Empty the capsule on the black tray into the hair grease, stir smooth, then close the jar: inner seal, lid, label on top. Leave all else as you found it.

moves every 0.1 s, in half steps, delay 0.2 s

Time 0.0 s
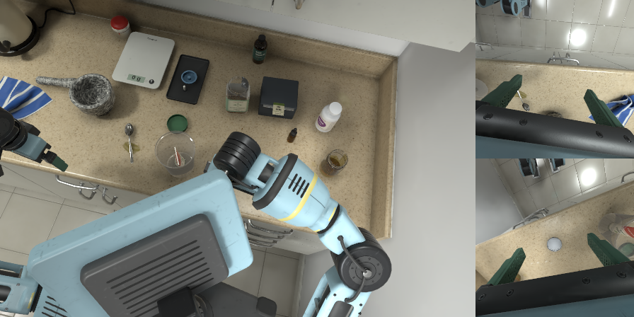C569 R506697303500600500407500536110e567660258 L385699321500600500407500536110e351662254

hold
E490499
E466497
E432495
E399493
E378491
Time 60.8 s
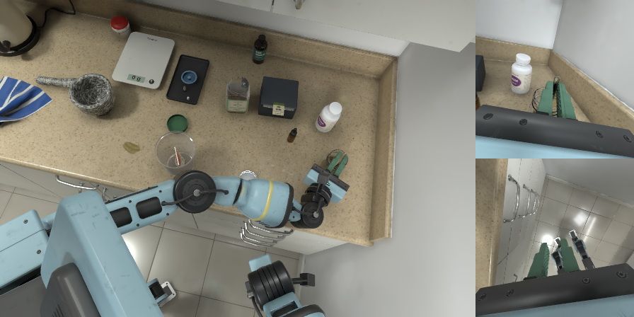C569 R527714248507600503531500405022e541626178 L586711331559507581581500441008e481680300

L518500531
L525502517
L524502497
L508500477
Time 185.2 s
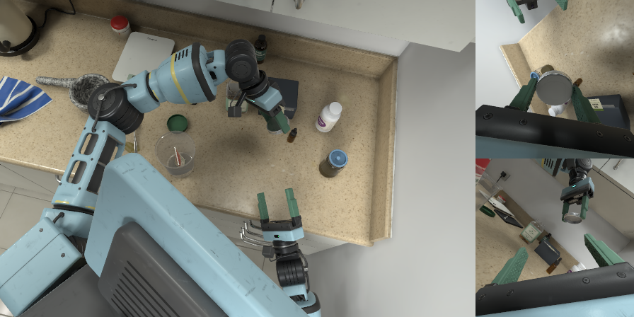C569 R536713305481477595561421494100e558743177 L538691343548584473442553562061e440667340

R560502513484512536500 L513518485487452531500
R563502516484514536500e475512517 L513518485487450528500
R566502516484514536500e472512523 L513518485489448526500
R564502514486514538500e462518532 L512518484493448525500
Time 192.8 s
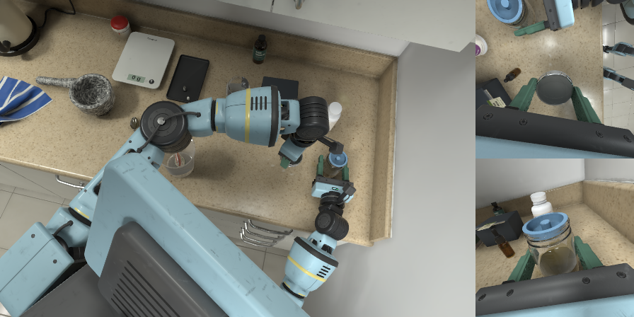C569 R584731338517518597599500483064e537738220 L548705329500600500437500422061e470657324

hold
hold
hold
R500492500
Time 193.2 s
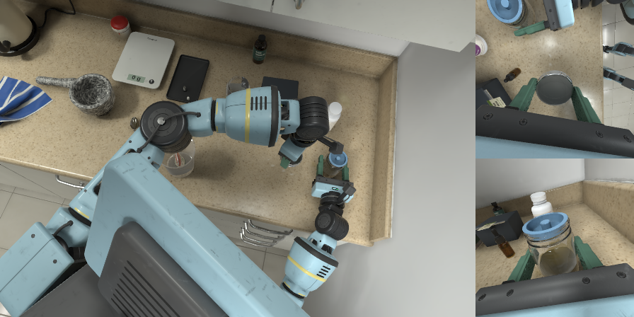C569 R584731338517518597599500483064e537738220 L548705329500600500437500422061e470657324

R496484498
R478480491
R456484481
R438490473e451528479
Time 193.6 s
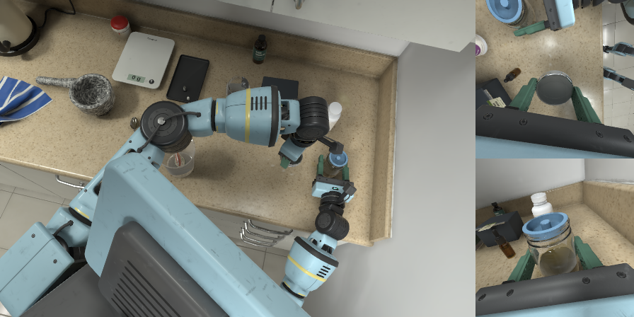C569 R582728337516518597599500483064e535739220 L548705329500600500437500422061e470657324

R429496467e443530473
R426500467e445530469
R426500470e461528463
R435502473e475524461
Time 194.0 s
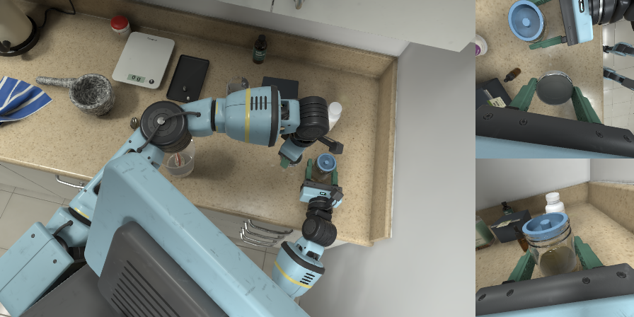C569 R570727331517518597599500483064e523745215 L548705329500600500437500422061e470657324

R446506476e476518468
R469510487
R489510497
R499506501
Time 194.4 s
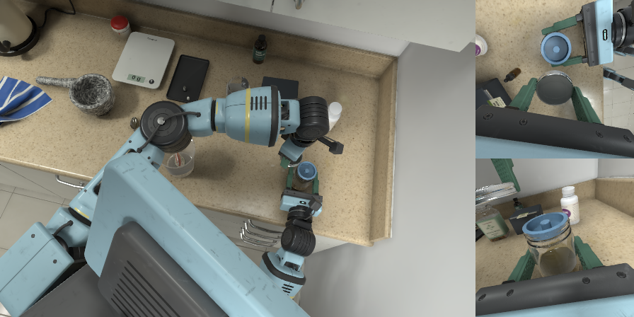C569 R557728326517518597599500483064e518749208 L548705328500600500437500422061e470657324

hold
hold
hold
hold
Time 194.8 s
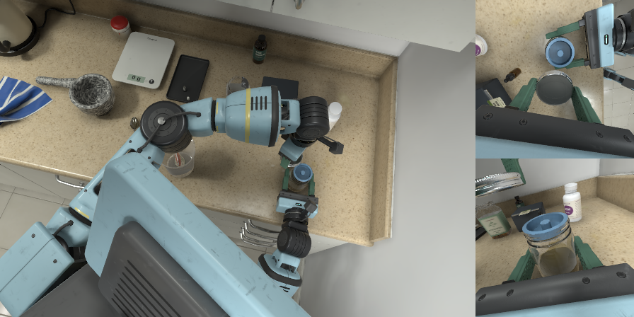C569 R557729326517518597599500483064e518749208 L548705329500600500437500422061e470657324

hold
hold
hold
hold
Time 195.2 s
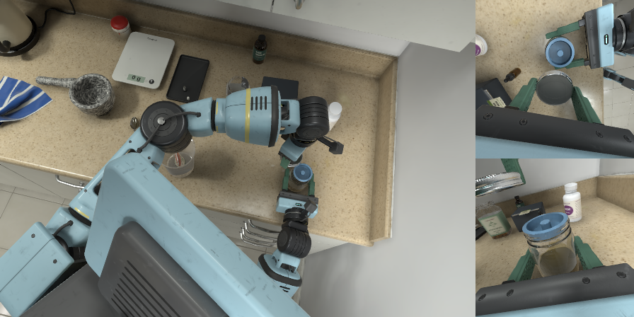C569 R557729326517518597599500483064e518749208 L548705329500600500437500422061e470657324

hold
hold
R500502500
R500504500
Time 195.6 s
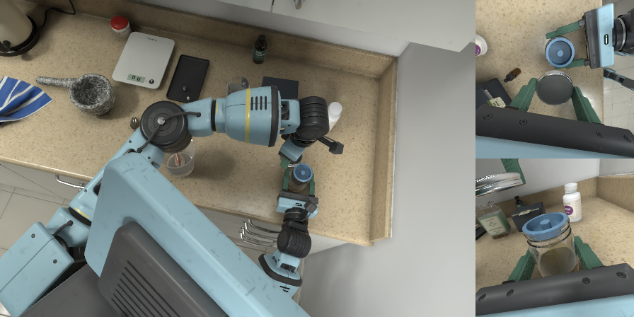C569 R557729326517518597599500483064e518749208 L548705329500600500437500422061e470657324

R500506500
R499506499
R499508499
R500510500
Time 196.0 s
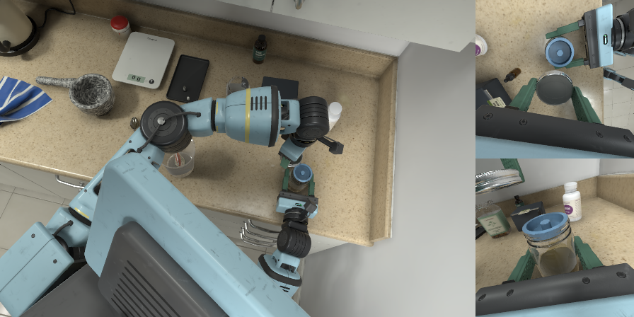C569 R557730326517518597599500483064e518749207 L548705329500600500437500422061e470657324

R500500500
hold
hold
hold
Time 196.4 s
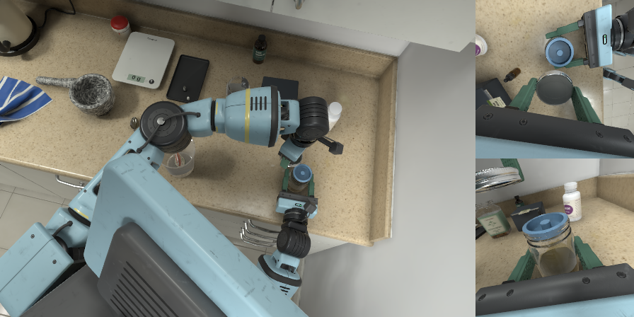C569 R557730326517518597599500483064e518749207 L547706328500600500437500422061e470657324

hold
hold
hold
hold
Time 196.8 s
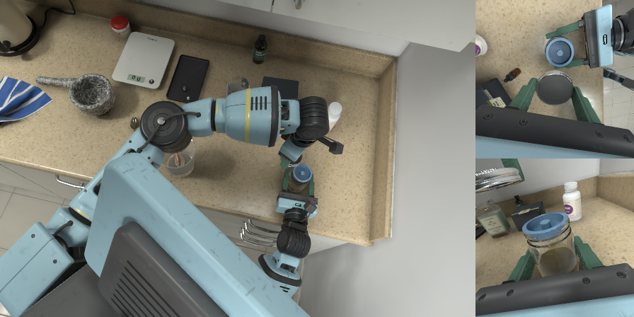C569 R557730326517518597599500483064e518749207 L548705328500600500437500422061e470657324

hold
hold
hold
hold
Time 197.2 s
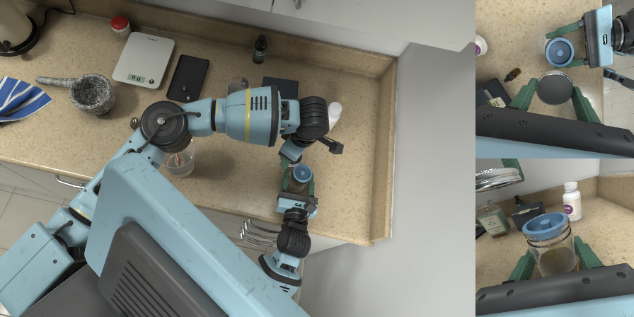C569 R557730326517518597599500483064e518749207 L548705329500600500437500422061e470657324

hold
hold
hold
hold
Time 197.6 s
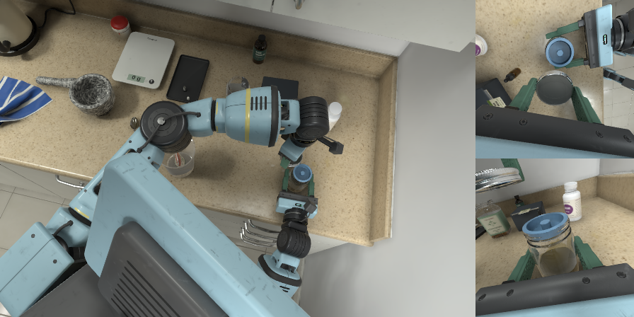C569 R557730326517518597599500483064e518749207 L548705329500600500437500422061e470657324

hold
hold
hold
hold
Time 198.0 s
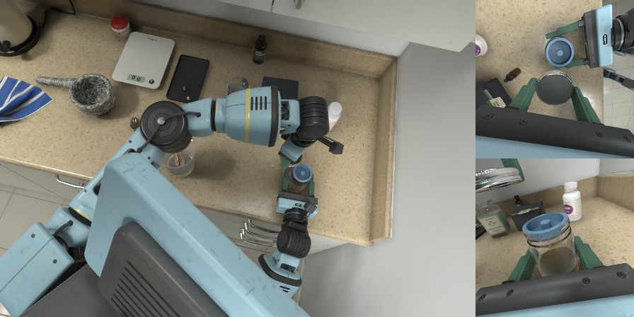C569 R557730326517518597599500483064e518749207 L548705329500600500437500422061e470657324

hold
hold
hold
hold
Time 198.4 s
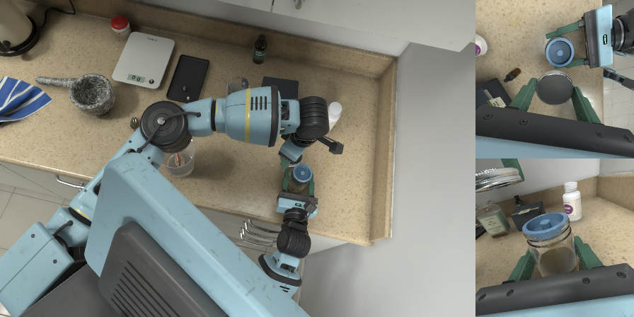C569 R557730326517518597599500483064e518749207 L548705329500600500437500422061e470657324

hold
hold
hold
hold
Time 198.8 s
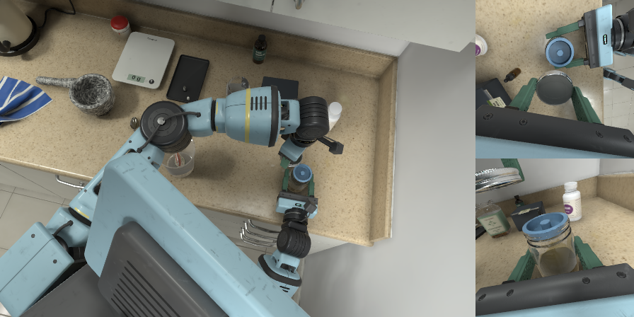C569 R557730326517518597599500483064e518749207 L548705329500600500437500422061e470657324

hold
hold
hold
hold
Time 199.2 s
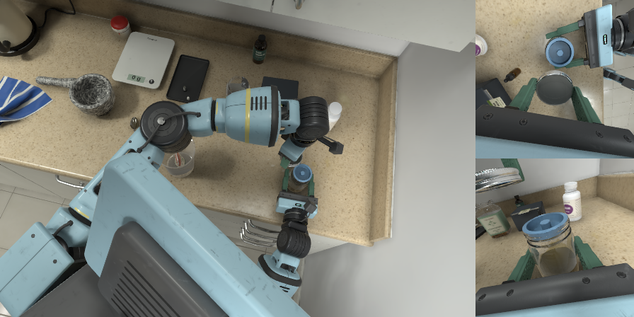C569 R557730326517518597599500483064e518749207 L548705329500600500437500422061e470657324

hold
hold
hold
hold
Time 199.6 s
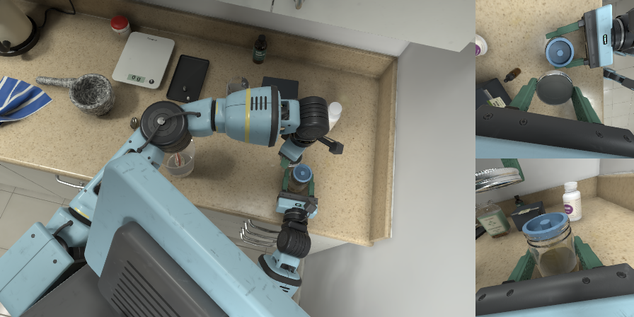C569 R557730326517518597599500483064e518749207 L548705329500600500437500422061e470657324

hold
hold
hold
hold
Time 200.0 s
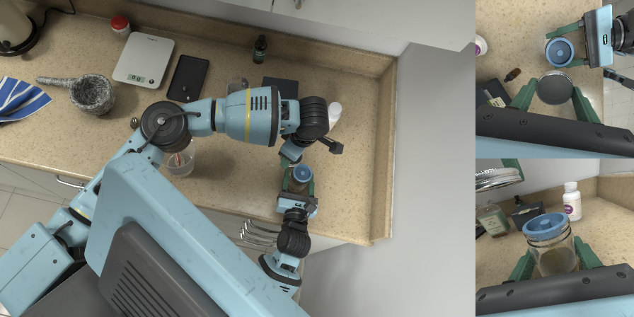C569 R557730326517518597599500483064e518749207 L548705329500600500437500422061e470657324

hold
hold
hold
hold
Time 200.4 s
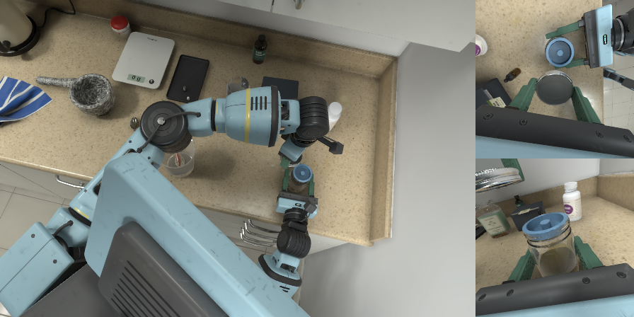C569 R557730326517518597599500483064e518749207 L548705329500600500437500422061e470657324

hold
hold
hold
hold
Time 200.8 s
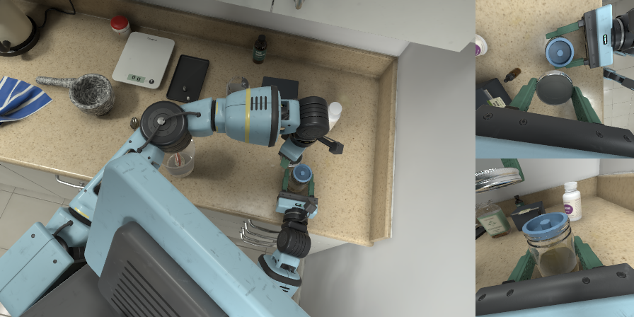C569 R557730326517518597599500483064e518749207 L548705329500600500437500422061e470657324

hold
hold
hold
hold
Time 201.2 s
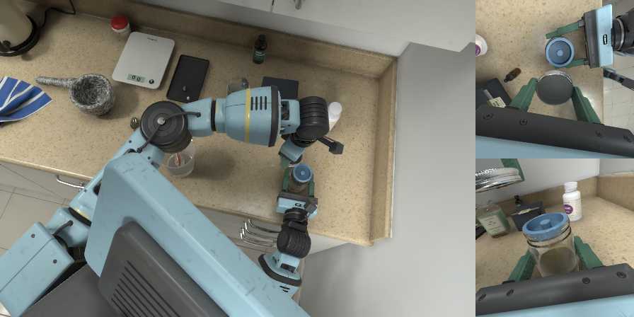C569 R557730326517518597599500483064e518749207 L548705329500600500437500422061e470657324

hold
hold
hold
hold
